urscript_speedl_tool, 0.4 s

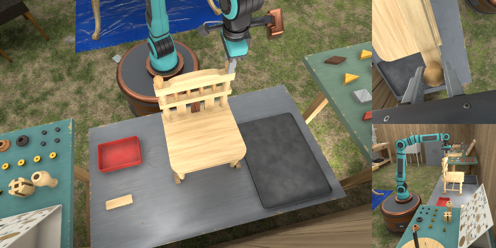R 108 536 488, 0 100 0, -15 0 99, 29. Base. Camera 970, -5 88 46, 100 6 0

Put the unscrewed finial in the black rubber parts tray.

speedl(in_tool([-0.001, 0.001, -0.001, 0.00, -0.01, -2.10]), a=5)
rq_move(255)
set_base([0.000, 0.000, 0.000])
